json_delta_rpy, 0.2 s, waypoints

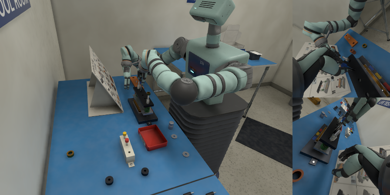R 447 -195 99, 1 0 -100, 32 95 0, 38, tips 13 14 104, 18 65 106, 3 64 106. L 396 -93 170, 0 -1 -100, -9 100 -1, 4, tips 13 -28 105, 13 -51 105, 6 -38 53. Base. Camera 697 722 619, -32 -78 -53, -94 34 7

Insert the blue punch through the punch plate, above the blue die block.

{"right": {"position": {"x": 0.0, "y": -0.1, "z": 0.0}, "thumb": {"thumb_x": 0.1, "thumb_y": -0.3, "thumb_z": 0.8}, "index": {"index_x": 0.0, "index_y": 0.1, "index_z": 0.0}, "middle": {"middle_x": 0.0, "middle_y": 0.1, "middle_z": 0.0}}, "left": {"position": {"x": -1.0, "y": -0.1, "z": -5.5}, "grip": 0.00, "thumb": {"thumb_x": 1.5, "thumb_y": -11.7, "thumb_z": -3.4}, "index": {"index_x": 1.4, "index_y": 10.5, "index_z": -3.6}, "middle": {"middle_x": 0.0, "middle_y": 0.0, "middle_z": -0.1}}}
